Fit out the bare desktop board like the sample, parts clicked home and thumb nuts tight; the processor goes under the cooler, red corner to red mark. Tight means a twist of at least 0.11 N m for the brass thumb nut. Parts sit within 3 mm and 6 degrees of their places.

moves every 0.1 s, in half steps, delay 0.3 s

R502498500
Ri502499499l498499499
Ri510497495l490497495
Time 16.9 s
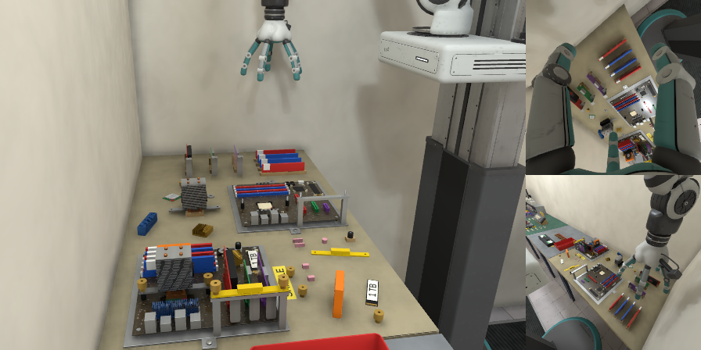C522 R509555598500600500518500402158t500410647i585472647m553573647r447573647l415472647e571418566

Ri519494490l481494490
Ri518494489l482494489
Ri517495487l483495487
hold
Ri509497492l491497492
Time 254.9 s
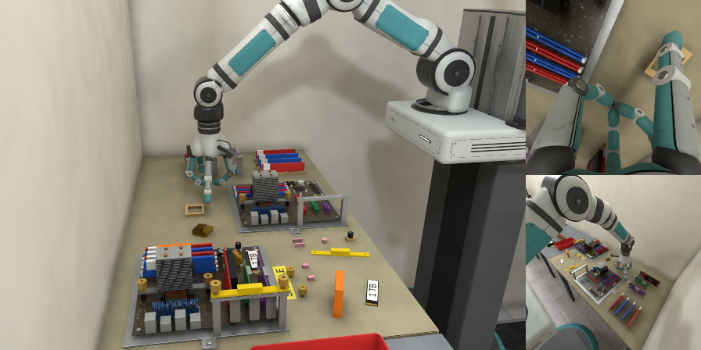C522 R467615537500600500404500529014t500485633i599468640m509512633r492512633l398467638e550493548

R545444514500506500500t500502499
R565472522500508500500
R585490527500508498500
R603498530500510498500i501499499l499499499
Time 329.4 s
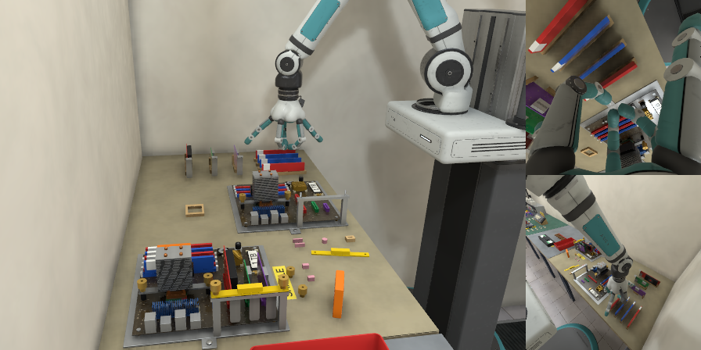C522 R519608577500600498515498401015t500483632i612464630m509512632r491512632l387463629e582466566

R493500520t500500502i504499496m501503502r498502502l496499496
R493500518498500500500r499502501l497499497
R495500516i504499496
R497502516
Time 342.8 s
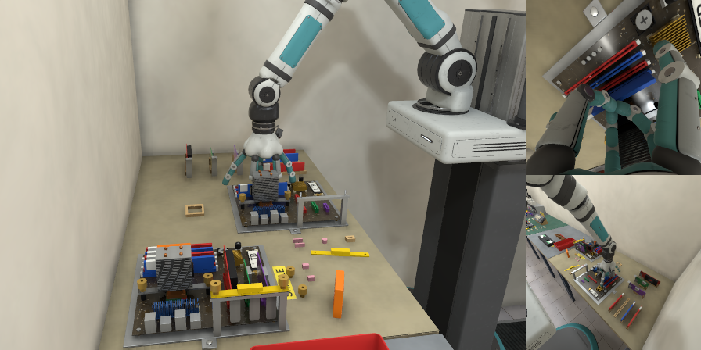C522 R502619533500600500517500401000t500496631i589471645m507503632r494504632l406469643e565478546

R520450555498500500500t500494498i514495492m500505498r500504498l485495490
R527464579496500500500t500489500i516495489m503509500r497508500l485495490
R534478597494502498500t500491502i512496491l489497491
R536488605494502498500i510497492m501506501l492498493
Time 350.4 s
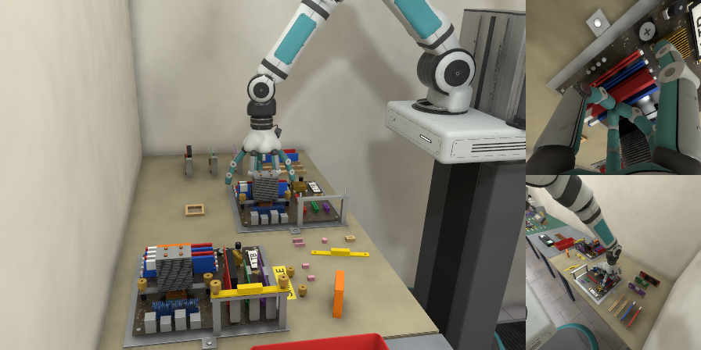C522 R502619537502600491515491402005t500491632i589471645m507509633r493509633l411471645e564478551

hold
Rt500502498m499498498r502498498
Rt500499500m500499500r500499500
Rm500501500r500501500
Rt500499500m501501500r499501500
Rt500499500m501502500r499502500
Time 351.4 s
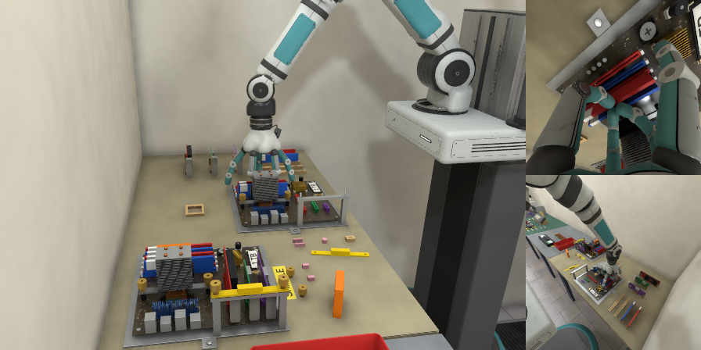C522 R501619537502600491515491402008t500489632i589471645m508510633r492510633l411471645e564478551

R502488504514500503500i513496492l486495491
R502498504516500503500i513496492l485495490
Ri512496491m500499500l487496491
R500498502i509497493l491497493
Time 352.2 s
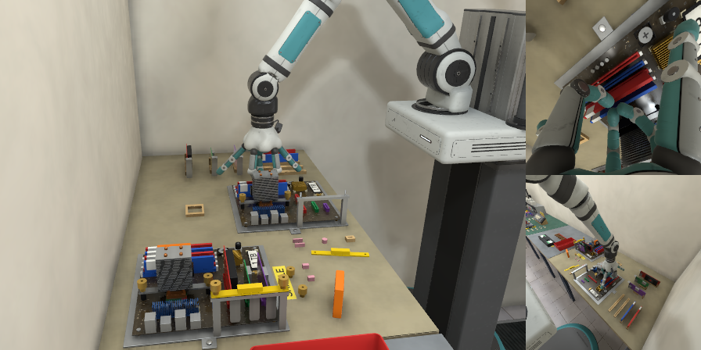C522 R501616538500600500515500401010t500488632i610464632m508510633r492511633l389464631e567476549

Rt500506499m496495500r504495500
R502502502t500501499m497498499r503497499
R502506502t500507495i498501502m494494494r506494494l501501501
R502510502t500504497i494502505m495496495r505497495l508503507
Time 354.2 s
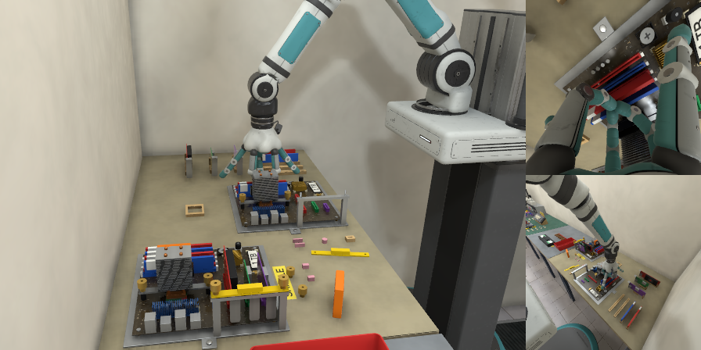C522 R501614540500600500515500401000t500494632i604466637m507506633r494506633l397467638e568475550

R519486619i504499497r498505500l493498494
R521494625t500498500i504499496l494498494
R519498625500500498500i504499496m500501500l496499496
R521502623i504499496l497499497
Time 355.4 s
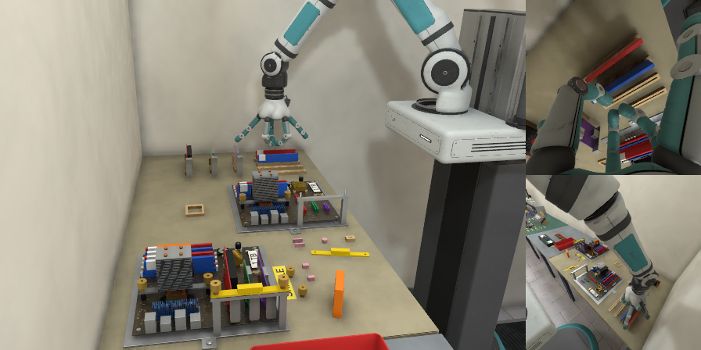C522 R511613599501600497516497401015t500485632i613464629m509513633r491513632l389464631e573474577

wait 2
R508504500
R516510501
R518514503500502500500
R514518503
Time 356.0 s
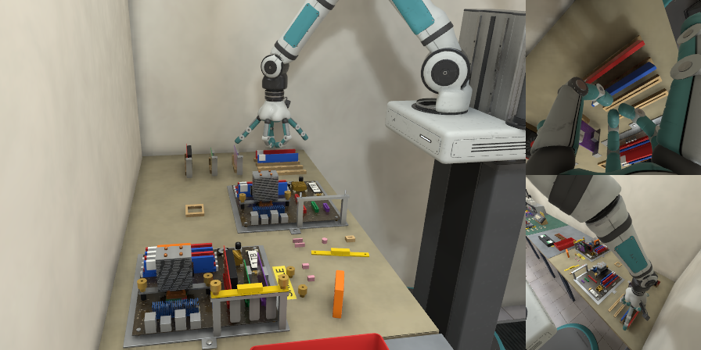C522 R511614599500600497516497401015t500485632i613464629m509513633r491513632l389464631e572474577

R510520502
R508518500
R506516500
R504514500
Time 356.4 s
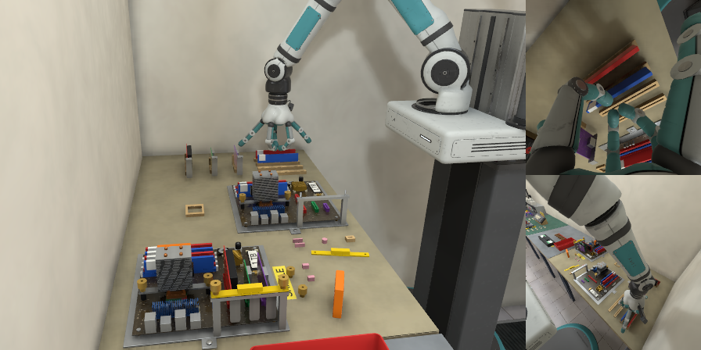C522 R514617599501600497515497401015t500485632i613464629m509513633r491513632l389464631e571475578

hold
Rt500501500m499498500r501499500
Rt500504500m497496500r503496500
Rt500504500m497496500
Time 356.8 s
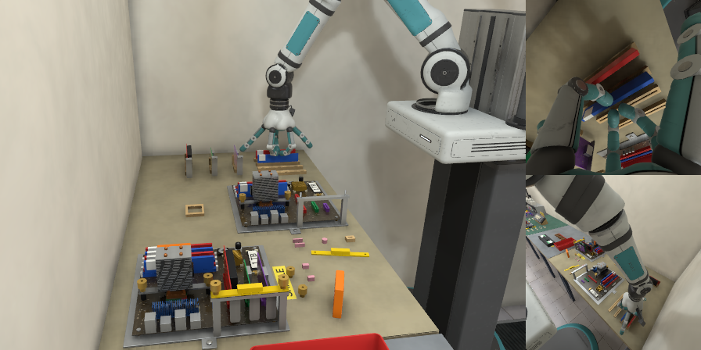C522 R515621599501600497515497401015t500485632i613464629m509513633r491513632l389464631e570476578

Rt500505501m497496500r503496500
Rt500505501m496496500r503496500
Rt500505500m496495500r503496500
Rt500501499m498498498r501499499
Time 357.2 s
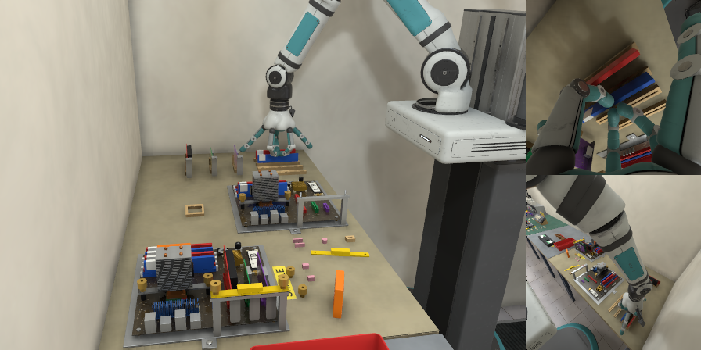C522 R515621599500600497515497401007t500489632i613464629m507509633r493510633l389464631e570476578

Rt500503496i498500502m497496495r502497496l499500499
Rt500505494i495501505m496495493r504496494l503501503
Ri494502505l506502505
Rt500505496i494502505m496495495r504496496l507502506
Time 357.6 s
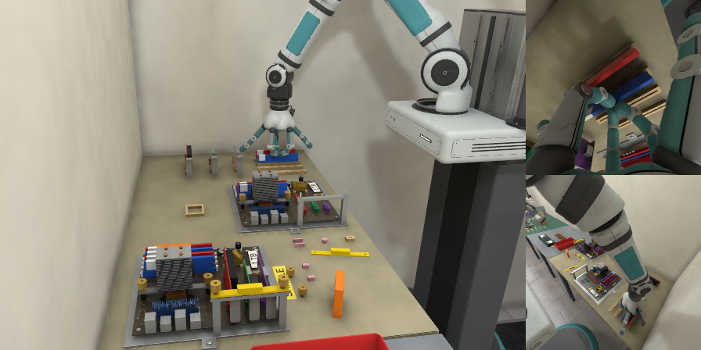C522 R515621599500600498515497401005t500490634i613464629m506508635r493509634l389464631e570476578

Ri494502505l506502505
Ri494502505
Ri494502504l503501502
Ri494502504
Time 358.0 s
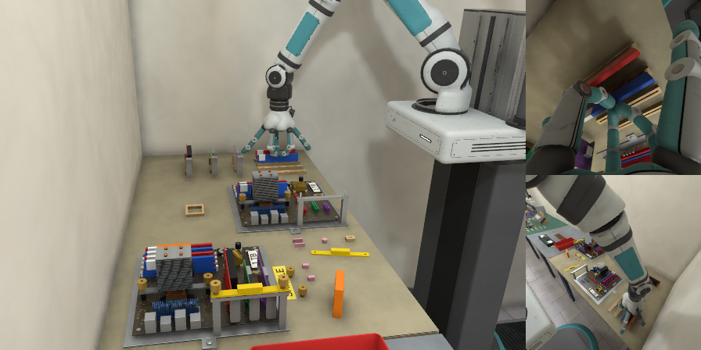C522 R515621599500600497515497401005t500490633i606466635m506509634r493509633l397466637e570476578

Ri495502503r503496497
Ri494502504
R502496500
R502480500
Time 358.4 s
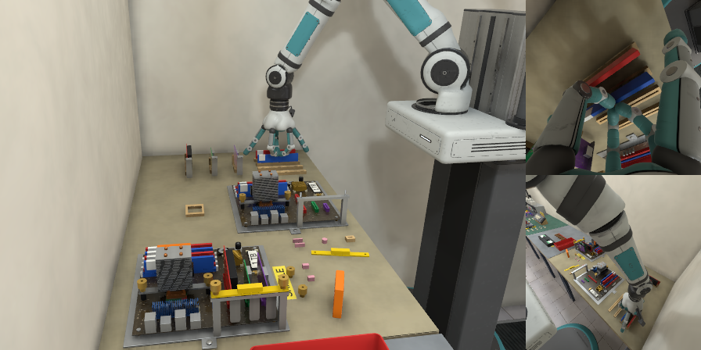C522 R515621599500600497515497401005t500490633i599468640m506509634r493509633l402468641e570476578

R500460498
R497442484
R495432466
R490438442498500500500
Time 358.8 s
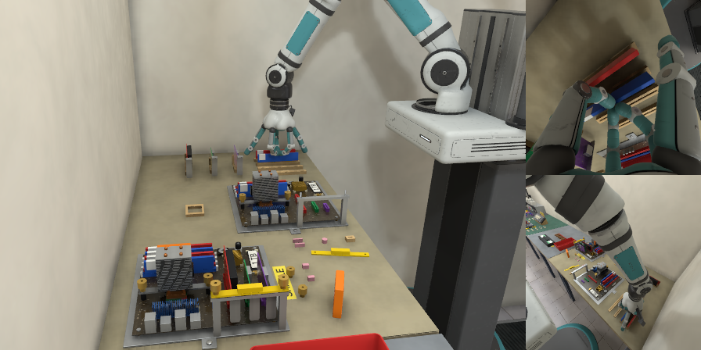C522 R514618599500600498515498401005t500490633i594470644m506509634r493509633l403469642e572474577

R483452419
R476468401498500498500
R474482391
R476492389496500500500
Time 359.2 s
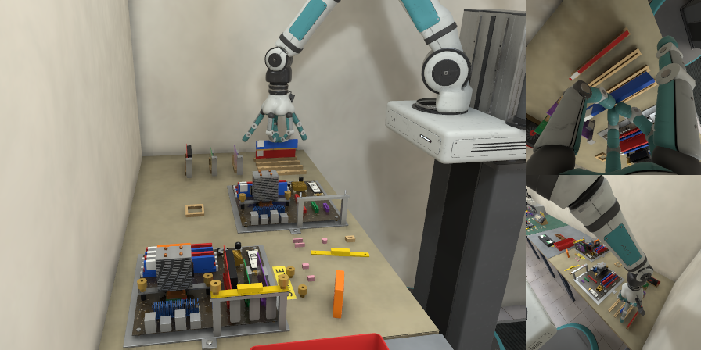C522 R512605589500600497515497401005t500490633i594470644m506509634r493509633l403469642e579468569

R476500389i500500499m496494494
R476510391496500500500
R476520397i499500500
R483534417i496501502
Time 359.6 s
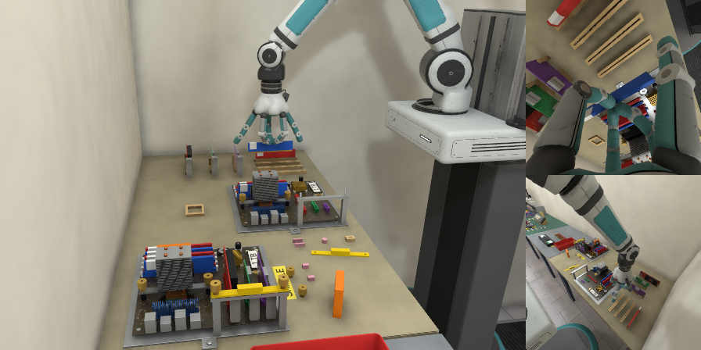C522 R506602565501600496515496401005t500490633i594470644m506509634r493509633l403469642e578468560

R488542440
R493544468496498500500
R498540488
R502524500
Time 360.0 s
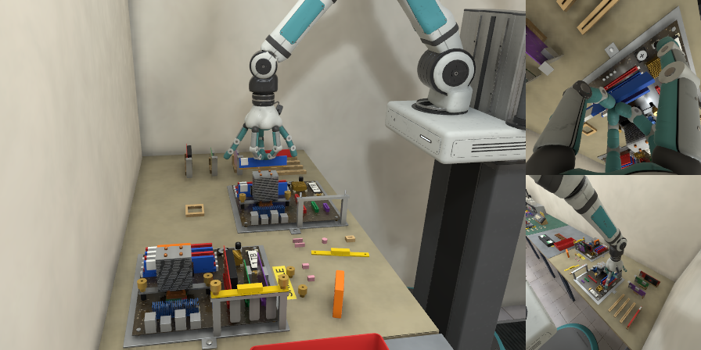C522 R501608544501600495515495401005t500490633i591470644m506509634r493509633l403469642e570473553

hold
hold
hold
hold
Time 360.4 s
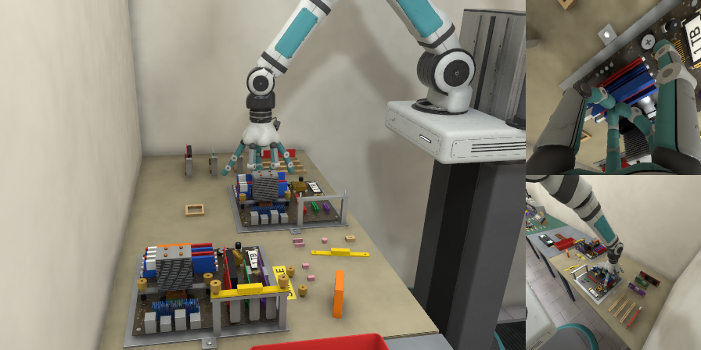C522 R501615541501600494516494401005t500490633i589471645m506509634r493509633l403469642e567476552

hold
R500502502504500504500
R500506500506498508500
R502508500
R502506500
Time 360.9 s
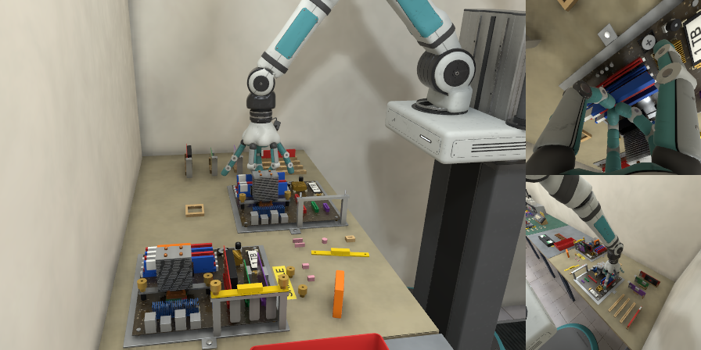C522 R501615541501600494516494401005t500490633i589471645m506509634r493509633l403469642e567475552

R500506502500500502500m496493494r502496498
R500504502
R504502502
R506500502
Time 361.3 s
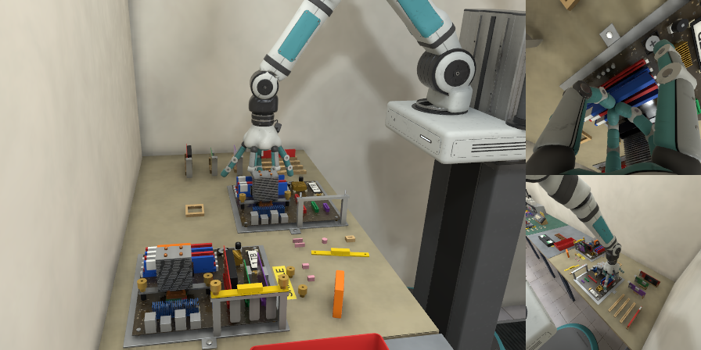C522 R500617541498600497517497402005t500490633i589471645m506509634r493509633l403468642e566476551

hold
R504498502
R502500502500500498500
R500502502500500496500
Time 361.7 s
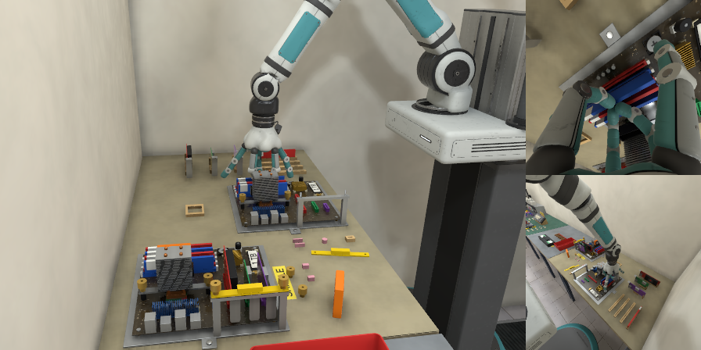C522 R501618541497600497517497402005t500490633i589471645m506508634r493509634l403468642e566476551

R500502502500500494500
R500502500502500496500
hold
hold
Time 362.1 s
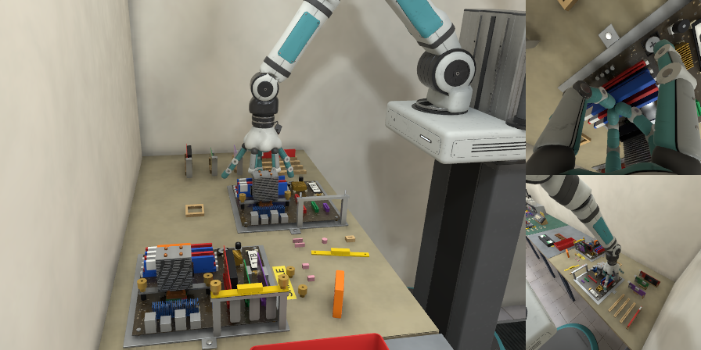C522 R501618541499600497517497402005t500490633i589471645m506508634r493509634l403468642e565477551

hold
hold
hold
R502498502
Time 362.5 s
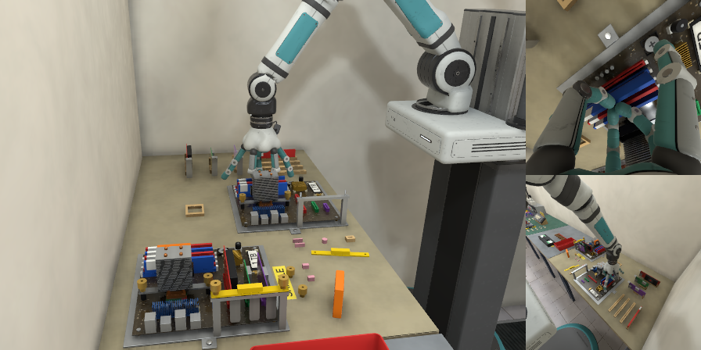C522 R501618541501600498517498401005t500490633i589471645m506508634r493509634l403468642e565477551

hold
hold
hold
Rt500503498m498495496r501498499l499500499
Rt500501500m500499500r500499500l499500500
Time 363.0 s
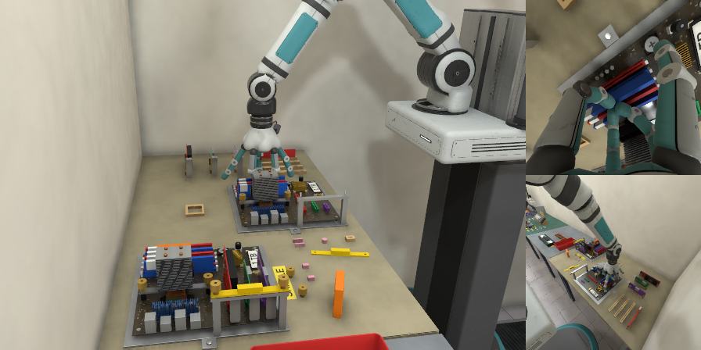C522 R501618541501600498517498402005t500490633i589471645m506508634r493509634l403468642e565477551

Rt500499500m500501500r500501500l499500500
Rm501501500r499501500
Rt500498500
Rt500497500i510497495m501502499r499502499l493498495
Rt500498500i513496492l491497493
Ri516495489m500501499r500501499l487496490
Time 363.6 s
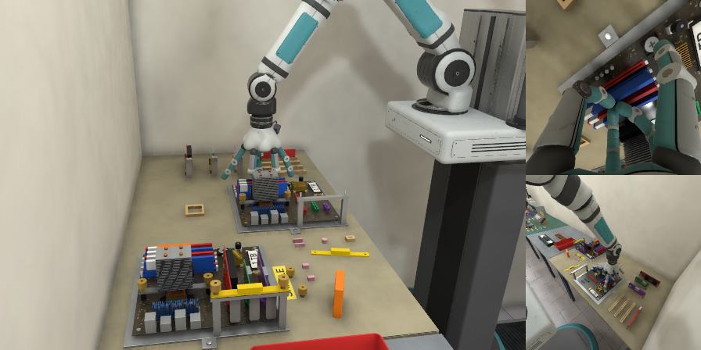C522 R501618541501600498517498402007t500489633i589471645m507509634r493509634l403469642e565477551

R500496502i514495489
R500490502l493497494
R500488502t500503500i507498494m498497500r502498500l494498494
R502492502t500505500m497496500r503496500
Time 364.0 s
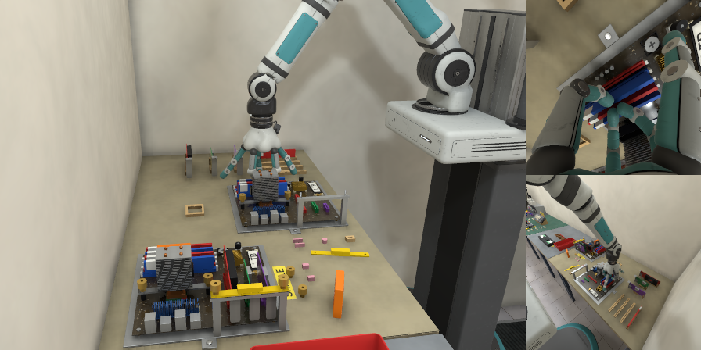C522 R501618541501600498517498402010t500487633i604466637m508511633r492511633l395466636e565477551

Rt500505500m496496500r503496500
Rt500505500m496495501r504496500
R502500500t500504500m495495501r505495501
R502506502502500500500t500505497i499500501m495495495r505496496l501500501
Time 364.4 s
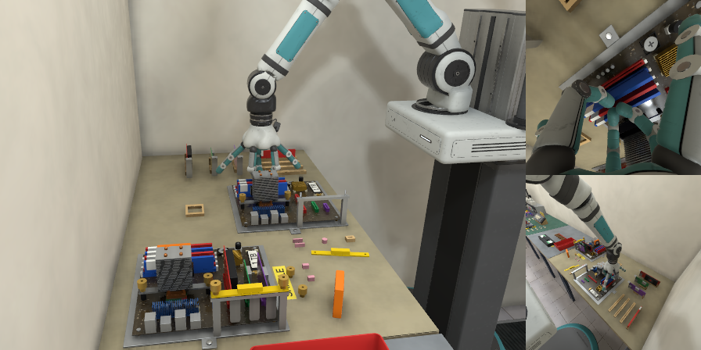C522 R501616541501600498517498402004t500491633i612464630m507508634r493508633l388464630e566476551

R500510502504500502500t500511490i495501504m491490489r508491489l504501504
R500510502t500507494i494502505m493494493r506494493l506502505
R502510504t500503498i494502505m496497497r503498497l506502505
R502514504i494502505m496498499l506502505
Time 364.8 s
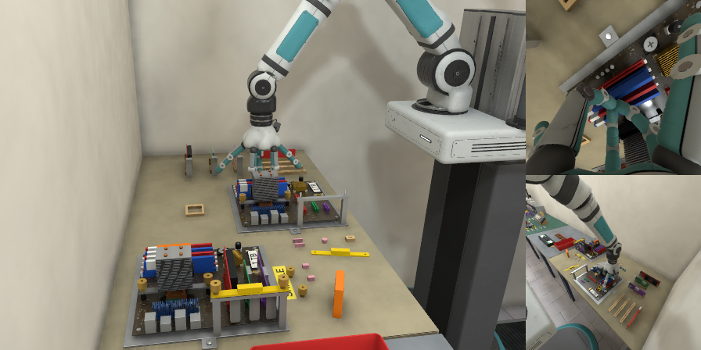C522 R501617541501600499517499402000t500494633i612464630m506505635r494505635l388464630e565477550

R502518504t500502499i494502504m497498499l506502505
R502522504t500502499i495502504l506502504
R502524506m497499500r503498499l504501502
Rt500504498i499500501m495497499r504497498l501500500
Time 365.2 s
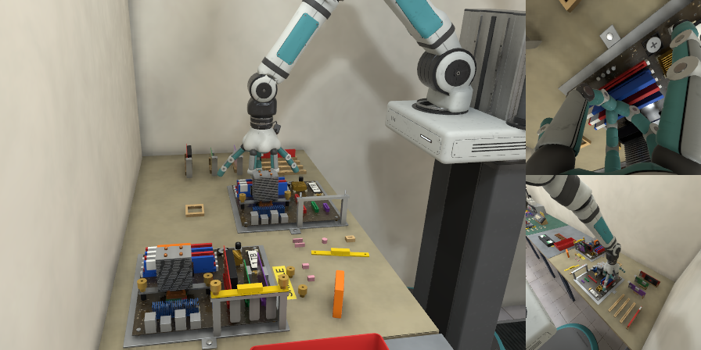C522 R501618541500600499517500401000t500494632i605466636m506504633r494505633l395466636e565477550

R502522506t500513490m490490492r509490491
Rt500520481i498501501m485483483r514484482l501500501
Rt500522478i495502503m484481480r515482480l504501503
R502510506i493502504l506502504
R502486508i493502504r515483480l507502504
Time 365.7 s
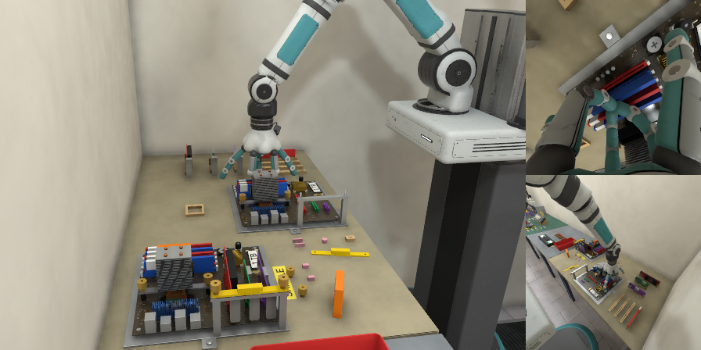C522 R501619541500600499517499401000t500496631i600467639m506504631r494504631l399467638e564478550

R503464518t500520479i496501502m485482481r515484481l504501502
R508454542t500511487i506498497m490491488r509491488l495499497
R515464567502500502500t500497497i515495490m499502497r501503497l487496492
R518476593t500490500i517494488m503508500r497508500l487496491
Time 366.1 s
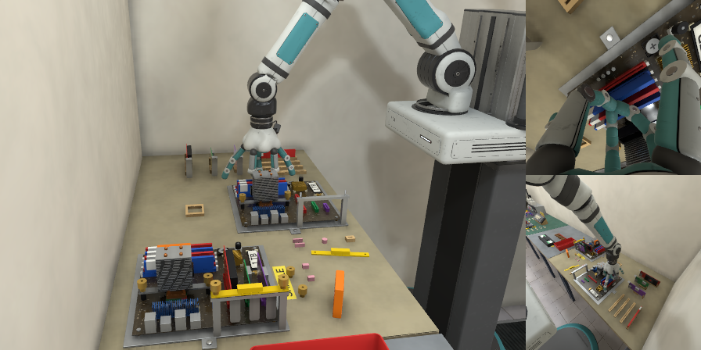C522 R501616543500600500517500401000t500496632i593470643m506504633r494504633l406469643e567476551

R520484609504502500500m503508501r497508501l488496490
R520490615504502500500t500493502i507498494m502506501l492497493
R520496615504500500500
R520498615506500500500
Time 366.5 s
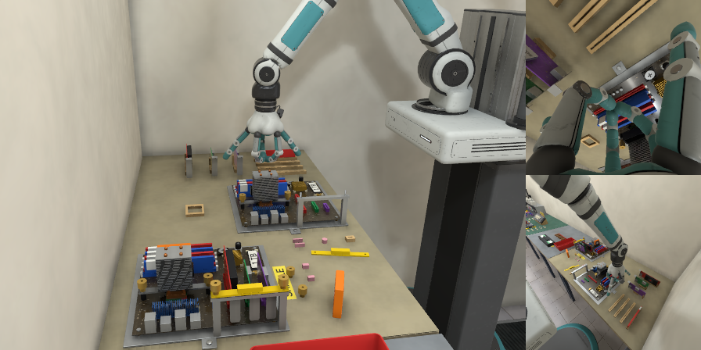C522 R504610562499600501516501401009t500487632i610464632m508510632r492510632l393465634e572471559

R520502613506502500500
R520504613506502502500
R518506607
R516510591504500500500
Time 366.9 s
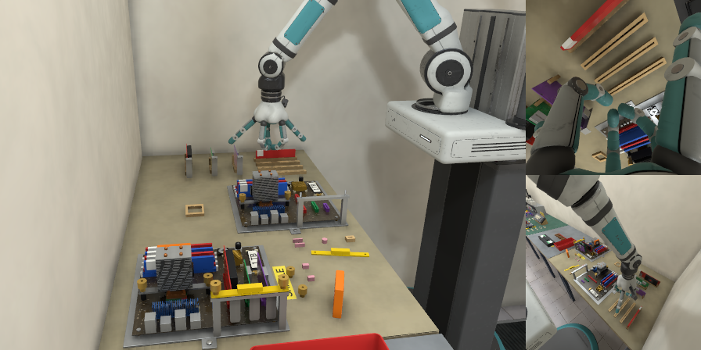C522 R508610587499600504516504401014t500485632i612463630m509512633r491512633l387463629e574471569

R513516568
R507524536
R505524514
R502514504
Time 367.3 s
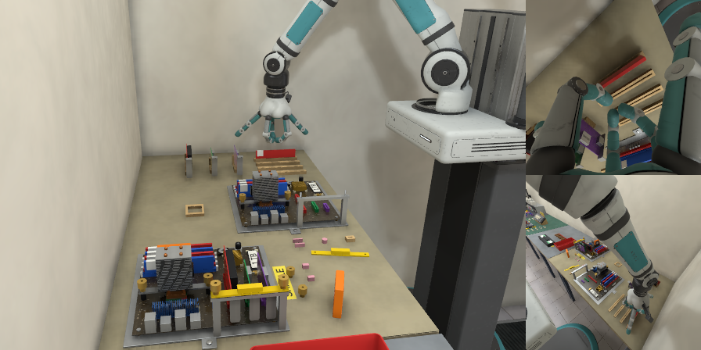C522 R512612607499600506516506401014t500485632i612463630m509512633r491512633l387463629e574473578

hold
hold
hold
R502498500
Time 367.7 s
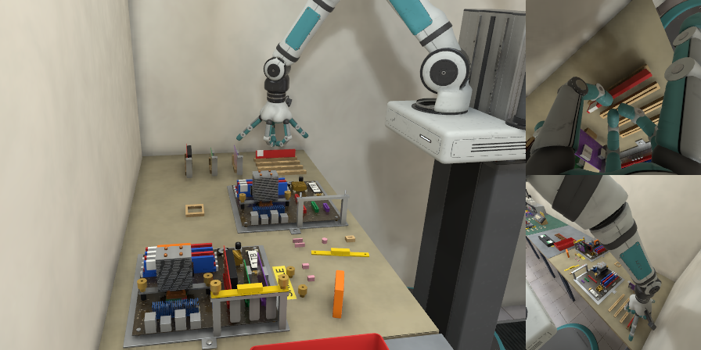C522 R512616609499600506516506401014t500485632i612463630m509512633r491512633l387463629e572475579

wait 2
R504508500
R506516500
R506518502
R504516502
R504514500
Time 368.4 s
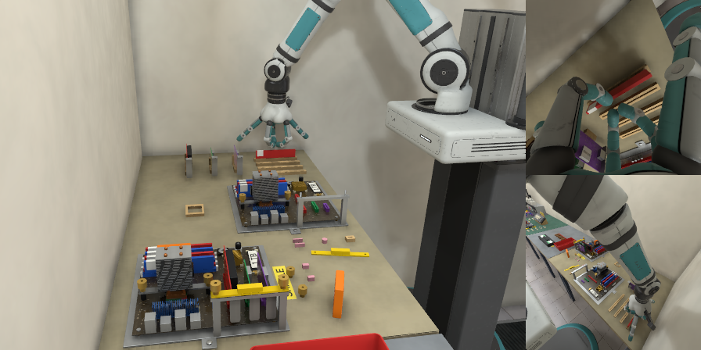C522 R513618609499600506516506401014t500485632i612463630m509512633r491512633l387463629e571476580

R502510500
R502506500
Rt500501500m499499500r501499500
Rt500505500m497496500r503496500
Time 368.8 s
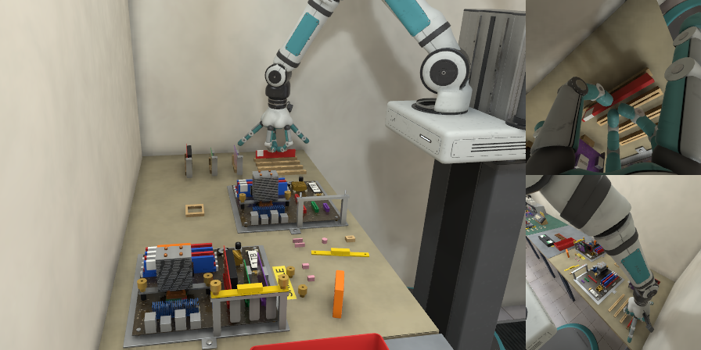C522 R513621610499600506516506401014t500485632i612463630m509512633r491512633l387463629e569477581

hold
Rt500505500m497496500r503496500
Rt500505500m497496499r504496499
Rt500500499m499499499r501499499
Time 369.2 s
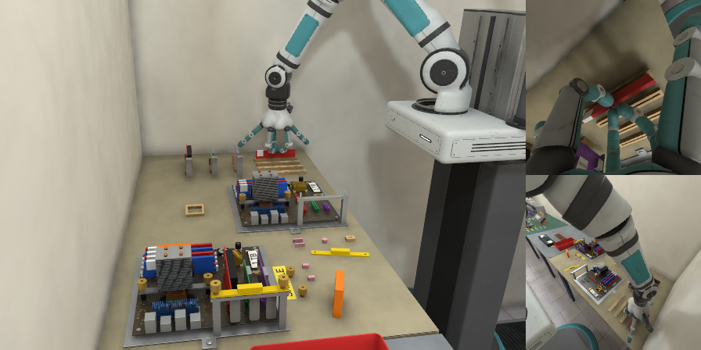C522 R513622610499600506516506401008t500488632i612463630m507509633r493510633l387463629e569477581

Rt500502498i499500501m498497497r502497497l502501502
Rt500504496i496501504m497496495r503496495l505502505
Ri493502506l506502505
Ri493502506m496496496r504496496l506502505
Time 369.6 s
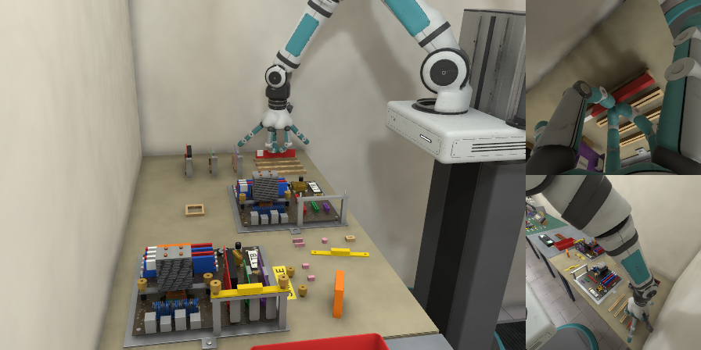C522 R513621610499600506516506401006t500489633i612463630m507509634r493509634l388463629e569477581

Ri494502505l506502505
Ri494502505l506502505
Rl506502505
hold
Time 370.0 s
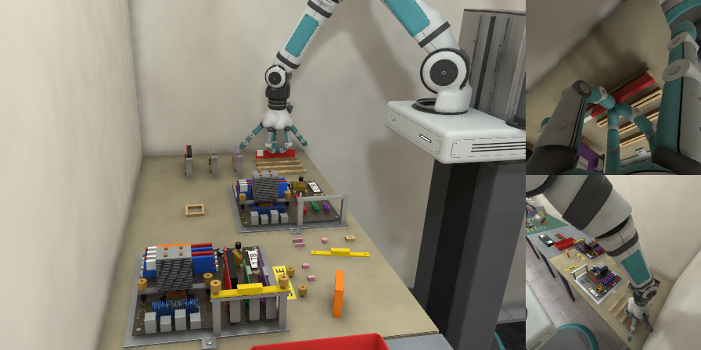C522 R513621610499600506516506401006t500490632i605466636m507509633r493509633l395466636e569477581

hold
R502480500
R502460498
R501446486
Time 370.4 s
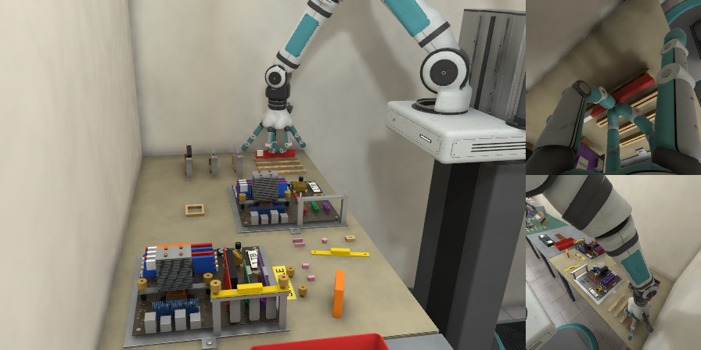C522 R513621610499600506516506401006t500490632i601467639m507509633r493509633l400467640e569477581

R503440470
R510448448
R515462425
R518480407498500500500
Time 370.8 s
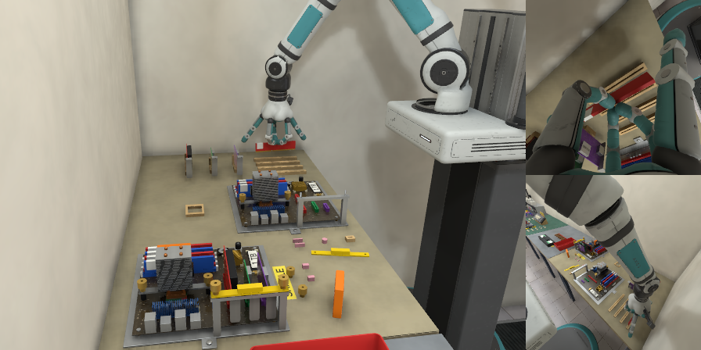C522 R513611606499600507516507401005t500490632i600467640m507509633r493509633l400467640e576472577

R518492395
R508496390
R494498390496500498500
R474500395
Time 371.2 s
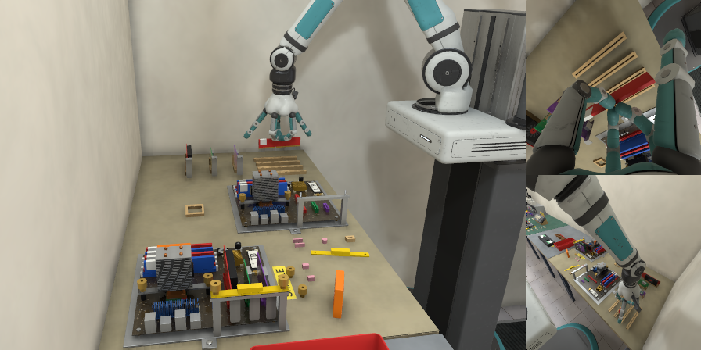C522 R516606587499600506516506401005t500490632i600467640m507509633r493509633l400467640e582466567

R456500400
R446504406
R447510414496500500500
R457518430
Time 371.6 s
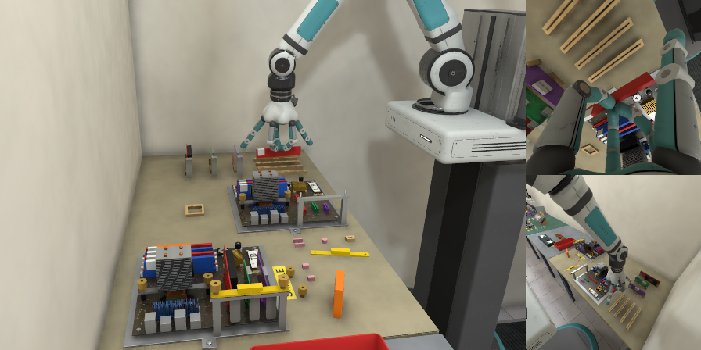C522 R511606563500600505516505401005t500490632i600467640m507509633r493509633l400467640e579467558

R470528449
R485536471
R496536488
R500520498
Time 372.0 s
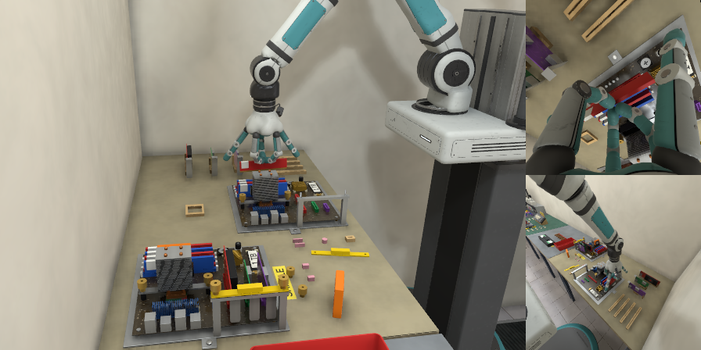C522 R501610547500600504516504401005t500490632i600467640m507509633r493509633l400467640e570473552

hold
hold
hold
hold
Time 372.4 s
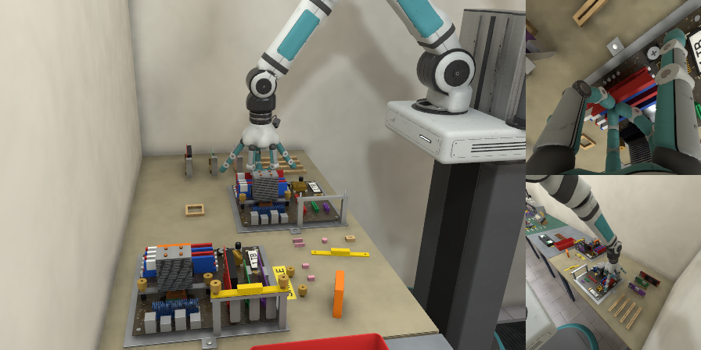C522 R500615545500600504516504401005t500490632i600467640m507509633r493509633l400467640e567476551

hold
R502498502
R502498504
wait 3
R500502502496498504500i499500501m497497497r504495495
